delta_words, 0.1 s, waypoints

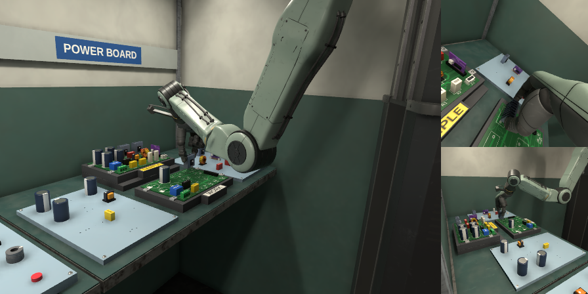R -103 293 1030, 1 100 2, 49 -2 87, 25, tips 19 26 148, 20 85 150, 8 54 76, -14 51 68. Camera 370, 1 24 97, 100 -4 0

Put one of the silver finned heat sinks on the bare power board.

R left 1 down 4 near 1 cw 3 close 15t501519496i502483496m500500500r500500500
